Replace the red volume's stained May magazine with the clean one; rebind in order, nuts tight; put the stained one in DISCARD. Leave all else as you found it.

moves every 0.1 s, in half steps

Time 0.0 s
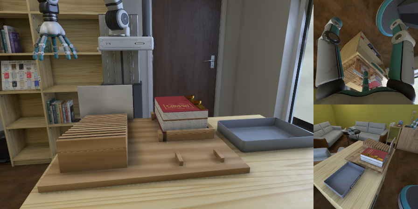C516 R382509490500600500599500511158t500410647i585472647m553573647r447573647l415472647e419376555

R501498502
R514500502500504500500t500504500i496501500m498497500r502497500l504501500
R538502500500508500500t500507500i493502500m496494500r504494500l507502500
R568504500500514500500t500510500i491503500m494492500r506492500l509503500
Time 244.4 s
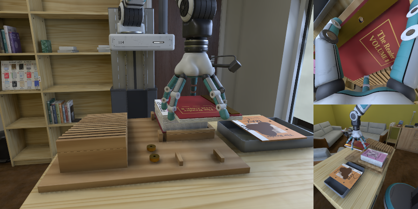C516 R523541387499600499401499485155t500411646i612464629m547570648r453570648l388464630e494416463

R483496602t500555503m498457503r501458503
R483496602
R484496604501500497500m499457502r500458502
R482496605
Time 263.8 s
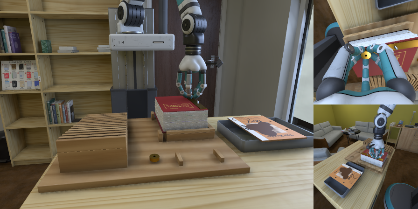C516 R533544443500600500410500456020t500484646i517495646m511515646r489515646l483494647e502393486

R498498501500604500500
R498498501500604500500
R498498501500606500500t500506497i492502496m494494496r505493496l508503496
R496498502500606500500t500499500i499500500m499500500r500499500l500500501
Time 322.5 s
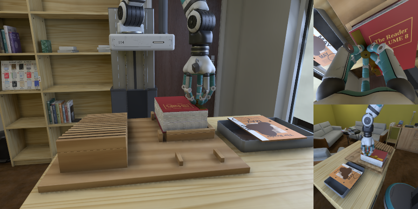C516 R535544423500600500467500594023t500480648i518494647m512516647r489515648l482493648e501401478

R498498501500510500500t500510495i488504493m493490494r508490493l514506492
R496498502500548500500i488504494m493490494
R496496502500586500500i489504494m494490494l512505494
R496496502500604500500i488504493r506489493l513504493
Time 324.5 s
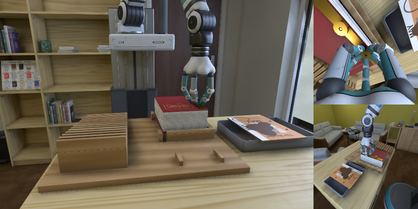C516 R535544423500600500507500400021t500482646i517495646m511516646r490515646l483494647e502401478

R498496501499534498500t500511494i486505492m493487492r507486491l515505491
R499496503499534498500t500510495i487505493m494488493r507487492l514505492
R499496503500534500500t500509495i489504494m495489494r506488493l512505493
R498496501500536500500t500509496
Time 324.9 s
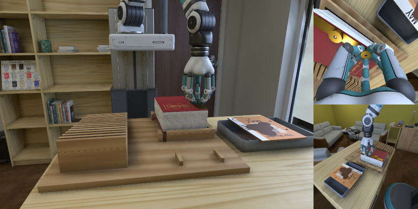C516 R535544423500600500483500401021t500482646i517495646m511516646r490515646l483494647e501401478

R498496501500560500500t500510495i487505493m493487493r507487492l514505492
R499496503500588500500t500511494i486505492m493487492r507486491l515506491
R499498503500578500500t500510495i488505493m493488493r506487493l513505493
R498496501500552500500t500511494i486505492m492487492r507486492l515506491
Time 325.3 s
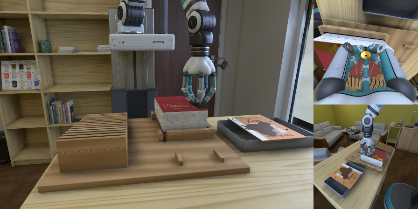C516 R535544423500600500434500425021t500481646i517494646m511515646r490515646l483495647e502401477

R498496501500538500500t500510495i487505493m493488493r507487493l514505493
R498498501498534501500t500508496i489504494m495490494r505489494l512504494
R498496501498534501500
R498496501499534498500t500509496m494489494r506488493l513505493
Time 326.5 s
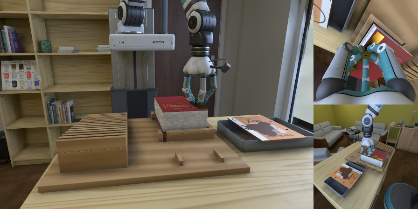C516 R535544423500600501403499524021t500481646i517494646m511515646r490514646l483494647e502402477

R496496502498536501500t500510495i487505493m494488493r507488493l513505492
R496496502498560501500t500504499i495502498m498495498r503495498l505502498
R496496502500582500500t500499500i501500500m500501500r500501500l499500500
R496498502500530500500
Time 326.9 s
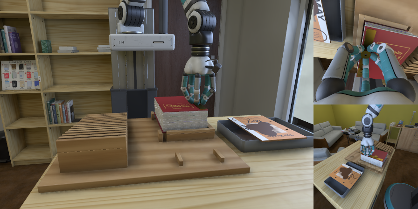C516 R535544423500600500422499563023t500480647i518494647m511516646r489515647l482494647e501401477

R499498503500450500500t500500499m500501499r499500499
R499498503500406500500t500500499i501500499r499500499l500500499
R496498502499396498500t500498500i502499500m502501500r498502500l498500500
R496498502499414498500t500496500i503498500m503502500r498503500l497500499
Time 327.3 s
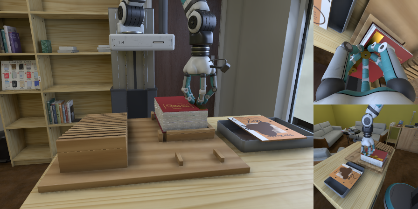C516 R535544423500600500401500513025t500479646i520494646m511517646r487516646l481493647e501401477

R499498503500442500500t500497500i503498500m502502500r499503500
R499498503500460500500i502499500m501501500l497499500
R498498501500466500500
R496498502500466500500
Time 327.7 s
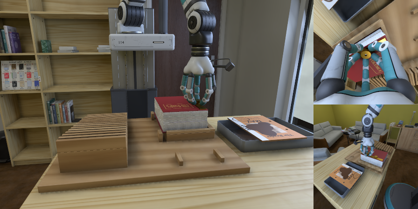C516 R535544423500600500403500477031t500476646i523493646m513519646r486519646l478492647e502401477

R497498503500466500500l499500500
R497498503500458500500m501500501
R498496501500430500500
R498498501500406500500
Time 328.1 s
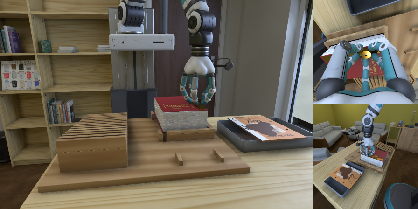C516 R535544424500600500414500450031t500476646i523493646m514519647r486519646l477492647e502401478

R498498501500398500500
R498498501500396500500
R498498501500394500500
R497498503500394500500
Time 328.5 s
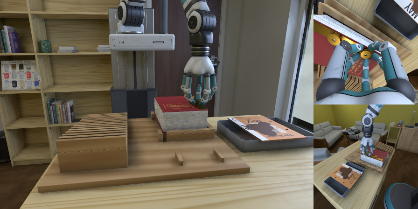C516 R535544423499600500484500401031t500476646i523493646m514519647r486519646l477492647e502401478

R497498503500396500500
R498496501500396500500
R498498501500394500500
R496498502500394500500
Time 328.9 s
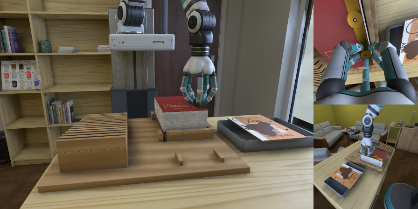C516 R535544423500600500559500419031t500476646i523493646m514519647r486519646l477492647e502401478

R497498503500396500500
R499498503500396500500
R498498501500394500500
R498498501500394500500
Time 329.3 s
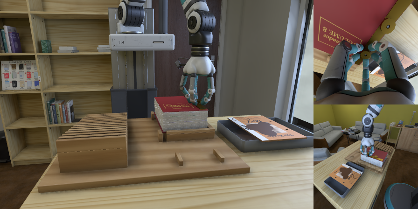C516 R535544423500600500599500486031t500476646i523493646m514519647r486519646l477492647e501401478

R496498502500396500500
R497498503500396500500
R499496503500394500500
R499496503500394500500
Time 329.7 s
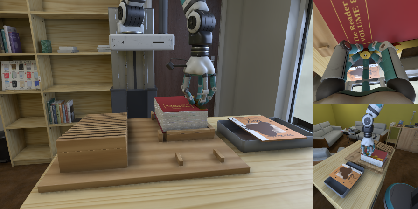C516 R535544423500600500579500561031t500476646i523493646m514519647r486519646l477492647e501401478

R498498501500396500500
R498498501500396500500
R496498502500394500500t500502500i498501500m498498500r501498500l502501500
R497498503500394500500t500504500i496501500m496496500r503496500l505502500
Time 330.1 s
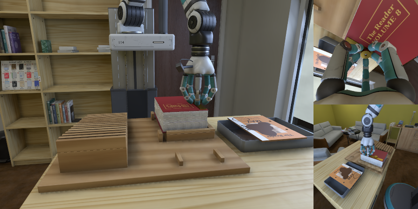C516 R535544423500600500512500599031t500477646i522493646m514519647r486519646l477492647e502401477

R497498503499406498500t500504500m496495500
R498498501499444498500t500504500i496501500m496495499r503496500l505502500
R498498501500480500500t500499500i496502500m499499499r503496500l505502500
Ri495502500r500499500l501500499
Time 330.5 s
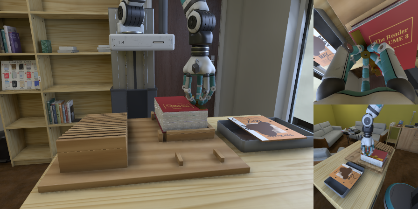C516 R535544423500600500467500594023t500480647i519494647m511517648r489515647l481494648e501401477

Rt500504499i496501498m497493497r503496498l506502497
R496498502500512500500t500509496i490503493m492488493r506491493l512504493
R496498502500550500500t500513494i484505490m489483490r510486490l517506490
R498498501500586500500t500508496i489504494m492488493r507490494l513505493
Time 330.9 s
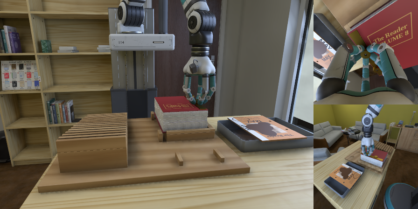C516 R535544423500600500483499598020t500481646i517494646m510515647r490514646l482494647e501402477

R498498501500602500500t500508496i489504494m492488493r507490494l513505493
R496498502500606500500t500510495i487505493m490486491r508488493l515505492
R496498502500606500500t500511494i485506491m489484489r509486491l517506490
R496498502500606500500
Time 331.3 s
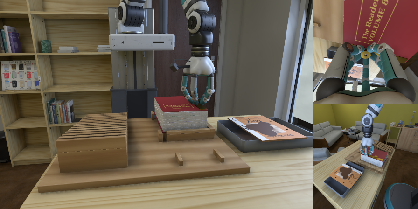C516 R535544423500600501549499587020t500481646i517494646m510515647r490514646l483494646e501402477

R496498502500606500500t500511494r508486491
R496496502500604500500
R497496503500604500500
R497498503500606500500
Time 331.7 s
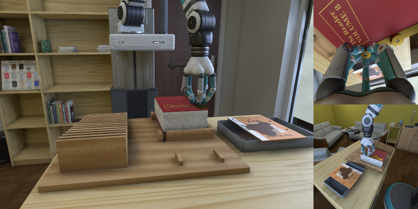C516 R535545423501600500599499516020t500481646i517495646m510515647r490514646l483494646e501401477

R497498503500606500500
R497498503500604500500
R497498503500604500500
R497496503501606502500
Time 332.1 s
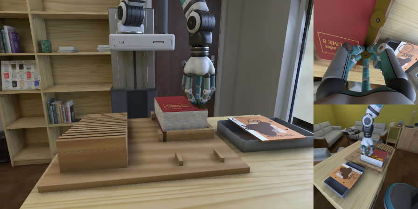C516 R535545423501600500581499441020t500481646i517495646m510515647r490514646l483494646e501401477

R497496503500606500500i486505492m489484489
R497498503500606500500
R497498503500606500500
R497498503500604500500
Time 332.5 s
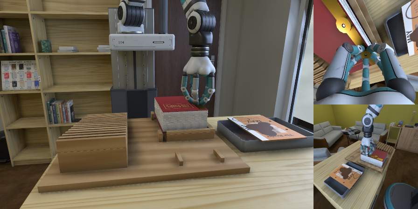C516 R535545423500600499514499401020t500481646i517495646m510515647r490514646l483494646e502401478

R497498503500604500500
R499498503502606499500
R499498503502606499500
R499498503500606500500
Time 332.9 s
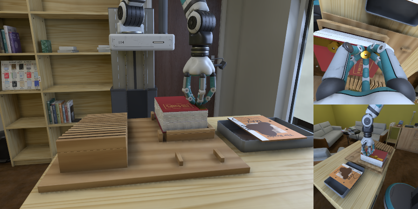C516 R535545423500600500439500421020t500481646i517494646m511515647r490514646l483494646e502402477

R499498503500606500500
R499498503500606500500
R499498503500606500500i487506493m488485489
R499498503500606500500
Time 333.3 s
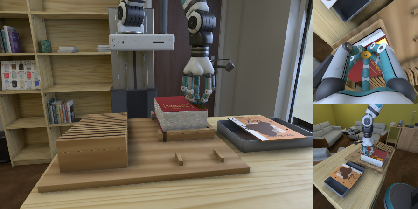C516 R535545423499600500402499479020t500481646i517494646m511515647r490514646l483494646e502402477

R499498503500606500500t500510495i489505494m489487491r507488493l514505492
R498496501500604500500t500504498i495502497m496494496r503495497l506502497
R498498501499602498500t500499500i500499500m501499500r500501500l499500500
R498498501499542498500m501500500
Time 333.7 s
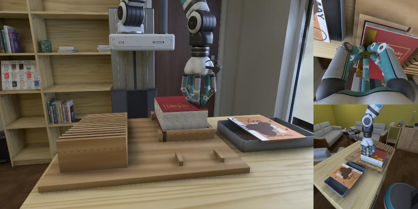C516 R535545423500600500422500563022t500481646i518494646m511516647r490515646l482494647e502402477

R498498501500458500500t500499500i501500500m501500500r499500500
R498498501500408500500t500499500r499500500l499500500
R499498503500396500500t500498499i502499499m501501499r499501499l498500499
R496498502500394500500i503498499m502502499r499503499l497499499
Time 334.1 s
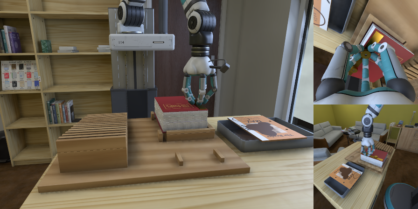C516 R535545423500600500401500516025t500479646i520494646m512517647r487516647l481493647e502402477

R496498502500394500500t500498500l498499500
R496498502499394498500i501499500m501501500
R499498503499394498500i500500501m501501501r499502501l499500501
R499498503500396500500t500499501i500500501m501501500l499500500
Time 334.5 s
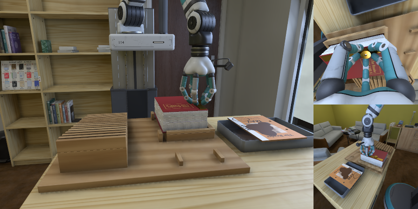C516 R535545423500600500420500440030t500477646i522493646m513519646r487518646l478492647e501401477

R498498501500396500500m501501500
R496498502500396500500
R496498502500394500500
R499498503500394500500
